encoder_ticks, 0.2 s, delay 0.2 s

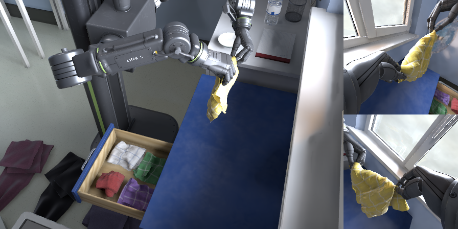R joints -7 125 31 98 128 -55 11, 498 -292 546, 13 19 -97, 95 26 18, 0, tips 13 38 102, 18 48 105, 3 46 104, -10 43 102, -23 44 92. L joints 118 21 -104 90 133 -32 39, 500 -123 458, -36 -62 -69, -85 53 -2, 0, tips 12 -35 106, 17 -43 106, 3 -40 106, -10 -38 102, -23 -40 91. Torso joints 566. Base. Camera 606 -992 1217, -23 60 -77, 95 32 -3
1964,3468,2397,3160,3505,1421,2173,0,13,38,102,18,48,105,3,46,104,-10,43,102,-23,44,92,3394,2292,867,3067,3559,1684,2490,0,12,-35,106,17,-43,106,3,-40,106,-10,-38,102,-23,-40,91,566,0,0,2048

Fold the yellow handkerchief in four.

2007,3409,2340,3233,3457,1448,2234,0,14,50,96,17,37,101,4,43,103,-10,44,102,-23,44,92,3454,2258,891,2997,3549,1535,2379,0,15,-61,95,16,-29,100,4,-32,102,-10,-38,102,-23,-40,91,566,0,0,2048
